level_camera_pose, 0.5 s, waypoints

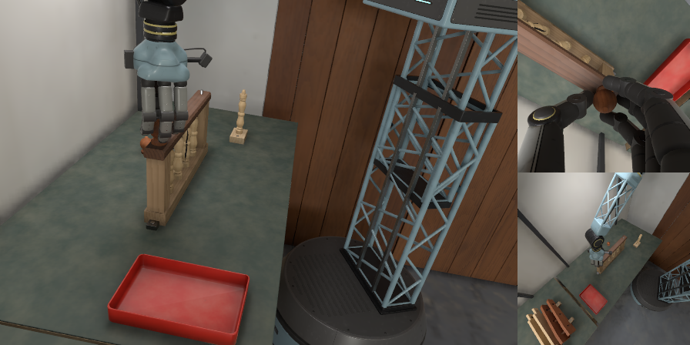R -162 337 753, 0 100 0, 41 0 -91, 34, tips 0 -27 176, 30 7 173, 0 30 179, -30 5 172. Camera 571, 6 49 87, 99 -13 0
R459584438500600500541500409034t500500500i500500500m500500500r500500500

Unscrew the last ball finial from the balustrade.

R460584438500600499597500477019t500508497m500499500
